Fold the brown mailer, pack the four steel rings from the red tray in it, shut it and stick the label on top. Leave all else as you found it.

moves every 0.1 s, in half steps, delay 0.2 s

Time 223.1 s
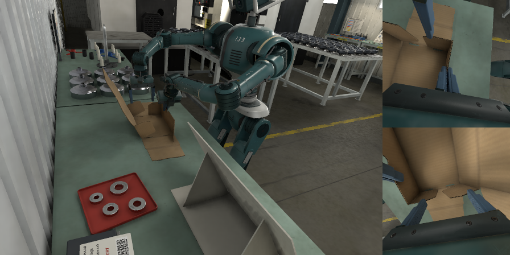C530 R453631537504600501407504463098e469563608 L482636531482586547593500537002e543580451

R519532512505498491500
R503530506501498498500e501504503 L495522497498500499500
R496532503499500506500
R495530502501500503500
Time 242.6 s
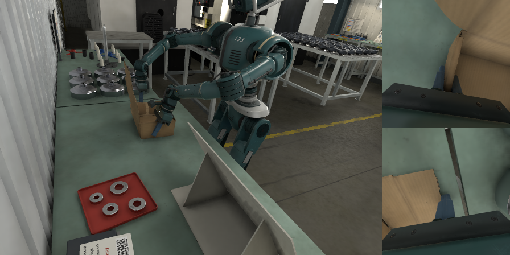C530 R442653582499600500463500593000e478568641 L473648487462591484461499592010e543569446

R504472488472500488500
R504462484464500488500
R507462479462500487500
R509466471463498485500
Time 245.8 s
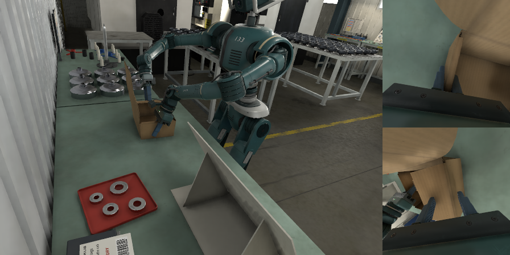C530 R460631537519584449469555578054e475569633 L473648486461591485461499592010e544569446

hold
R498504499504500502500
R502510492521500507500
R506514488538500513500
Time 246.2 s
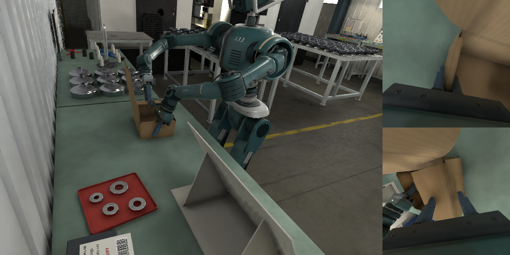C530 R460632536519585450469553579054e475569633 L473648486461591485461499592010e544569446

R505514487547502518500
R502514492549502519500
R500518496549500519500
R496524498543500518500e491478418
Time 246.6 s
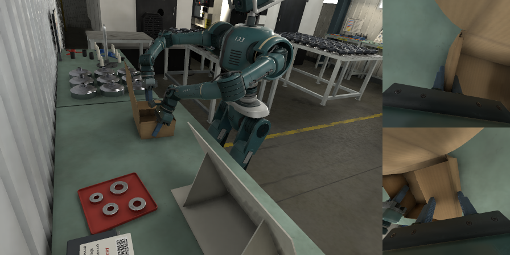C530 R461634534509596475466527590054e471565622 L473648486461591485461499592010e544569446

R490534497521502525500
R482542495499502531496
R477542497490500533500
R474540498487500534492
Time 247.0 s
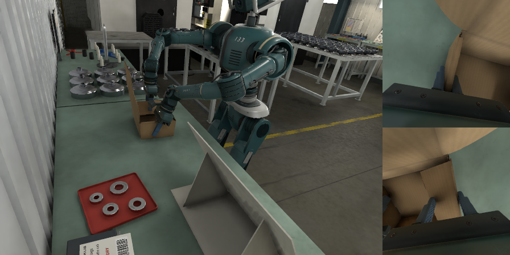C530 R460639534492600497465500594054e469561607 L473648486461591485461499592010e544569446

R472532501488500536494
R475524500487500534490
R479516505491500522500
R482506509494500511476
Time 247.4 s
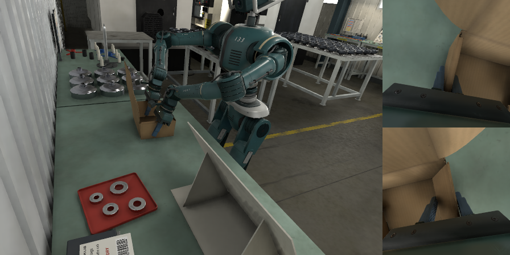C530 R456646534467594488464499593044e470564609 L473648486461591485461499592010e544569446

R485502512
R491498509500500500490
R493496505500500500490
R493494505502500501490
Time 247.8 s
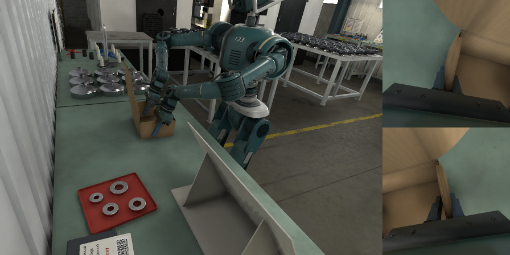C530 R453647535461591485464500593021e470566612 L473648486462591484461499592010e543569446

R495494502500500500493
R498496499500500500494
R499496497500500500495
hold
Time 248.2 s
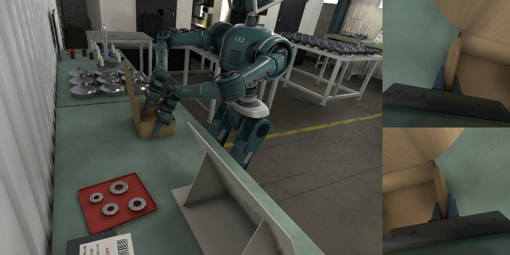C530 R452646537461591485464500593009e470566614 L473648486461591485461499592010e544569446

hold
hold
R499500497496502498508
R498508499
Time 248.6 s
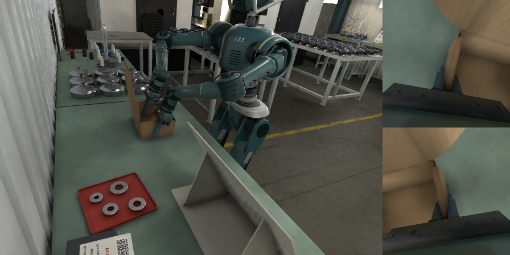C530 R452646537460591486464498593008e470565613 L473648486461591485461499592010e544569446

R498520499e501506498
R497528501498502499508
R497534501
R498540499504500500508
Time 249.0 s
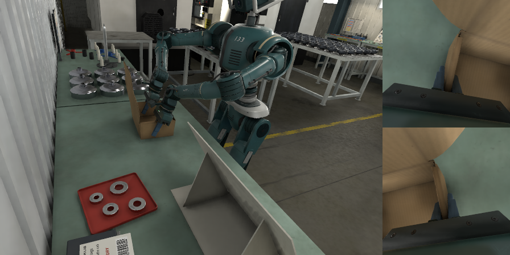C530 R452647537461591485464500593009e470566614 L472648486462591484461500592010e543569446

R500544500507500499500
R499542502510502503500
R497538501515502506500
R498538499517502507500
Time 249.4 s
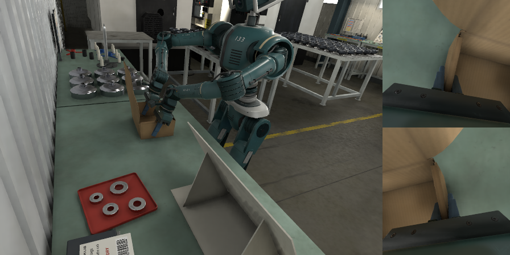C530 R452649537461591486464499593010e470566613 L472648486462591484461499592010e543569447

R498538499519504507508
R498538499514504507508
R499538497512504506508
hold
